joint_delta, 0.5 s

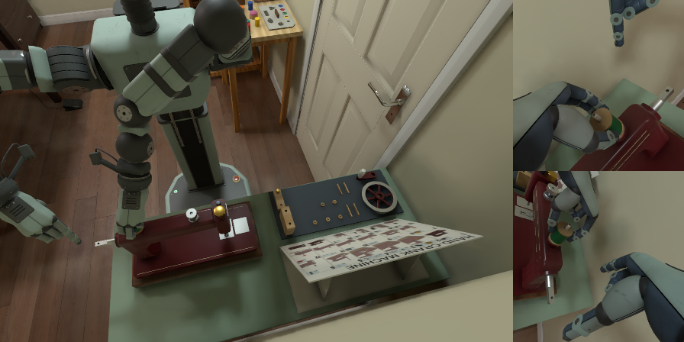R joints 146 63 48 117 50 -18 -72, 464 -242 311, -1 1 -100, 75 66 0, 61, tips 13 -10 103, 13 90 104, 5 37 62, -8 34 55. L joints 133 -5 60 104 41 6 16, 465 -119 263, -4 -24 -97, -98 18 -1, 24, tips 12 -19 104, 20 -55 105, 5 -56 105, -8 -36 47. Torso joints 781. Base. Camera 750 114 849, -52 12 -85, 24 97 0

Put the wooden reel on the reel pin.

R500500500500500500500499t500500500i500500500m500500500r500500500 L500501500500500500500502t500501500i500499500m500499500r500500500 B500500500
